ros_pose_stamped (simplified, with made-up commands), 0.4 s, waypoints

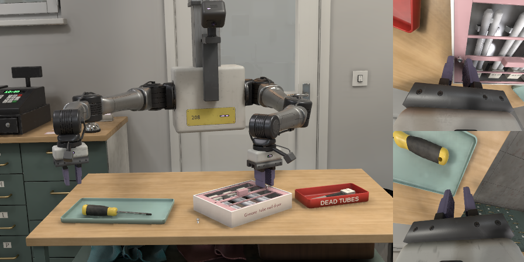R 647 -509 100, 0 0 -100, 27 -96 0, 23. L 677 66 60, 0 0 -100, 34 -94 0, 22. Base. Camera 2008 -307 496, -97 12 -19, 13 99 -3
right_pose: {position: {x: 0.6472, y: -0.5092, z: 0.0998}, orientation: {x: -0.991, y: -0.137, z: -0.001, w: 0.000}}
right_gripper: {position: 0.0228}
left_pose: {position: {x: 0.6774, y: 0.0663, z: 0.0600}, orientation: {x: 0.985, y: 0.174, z: -0.001, w: 0.001}}
left_gripper: {position: 0.0220}
base: {forward: 0.0000, left: 0.0000, turn_left: 0.000}

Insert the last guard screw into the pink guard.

right_pose: {position: {x: 0.6473, y: -0.5091, z: 0.0999}, orientation: {x: -0.991, y: -0.137, z: -0.001, w: 0.000}}
left_pose: {position: {x: 0.6776, y: 0.0663, z: 0.1000}, orientation: {x: 0.985, y: 0.174, z: -0.001, w: 0.001}}
